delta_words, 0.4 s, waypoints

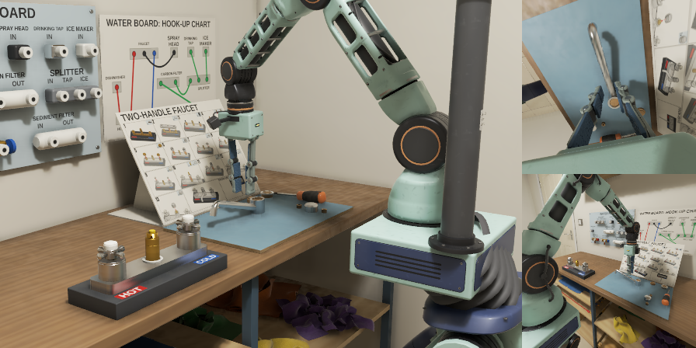R -40 373 1583, 4 100 4, -82 1 57, 28. Base. Camera 467, 0 21 98, 100 -1 0

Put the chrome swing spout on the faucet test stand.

R down 46 tipaway 1 cw 1 B500500500
